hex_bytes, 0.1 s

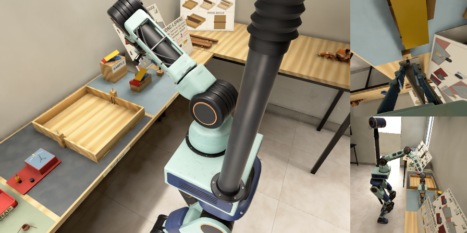R -92 644 1152, 31 77 56, -88 1 48, 26. Base. Camera 732, 0 67 74, 100 0 0

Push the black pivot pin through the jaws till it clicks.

80F80383B800800800D05800800800
